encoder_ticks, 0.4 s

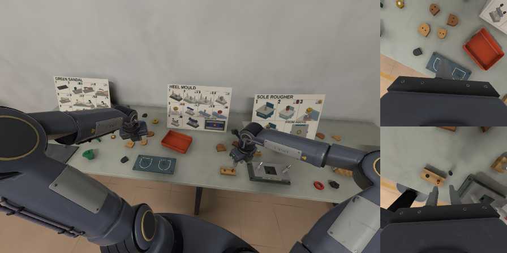R joints 17 50 51 100 119 -71 17, 464 -97 95, 2 -1 -100, 69 -73 2, 27. L joints 25 2 5 116 144 -40 35, 396 402 180, 28 19 -94, 56 -83 0, 0. Torso joints 513. Base. Camera 50 25 710, 67 21 -71, 30 -95 0
2242,2617,2624,3186,3398,1245,2236,27,2332,2072,2106,3366,3684,1596,2446,0,513,0,0,2048

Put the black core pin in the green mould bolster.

2243,2565,2597,3252,3364,1344,2461,27,2332,2072,2106,3366,3684,1596,2447,0,513,0,0,2048
